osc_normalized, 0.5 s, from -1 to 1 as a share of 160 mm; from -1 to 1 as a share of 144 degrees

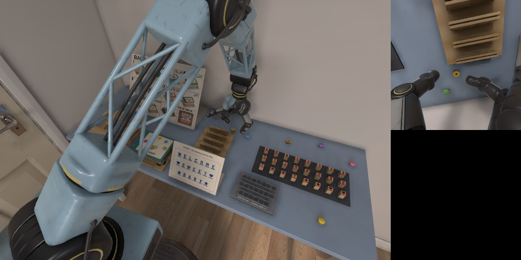R 734 -195 854, -1 4 -100, 33 94 3, 58, tips 0 -50 175, 30 125 157, 0 31 160, -30 120 161. Base. Camera 51 -281 1540, 63 26 -73, 34 -94 -4

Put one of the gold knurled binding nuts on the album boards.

[0.047, -0.006, -0.018, -0.001, 0.001, -0.007, 0.57, 0.000, 0.104, -0.085, 0.000, 0.000, 0.000, 0.000, -0.010, 0.002, 0.000, 0.000, 0.000, 0.000, 0.000, 0.000]
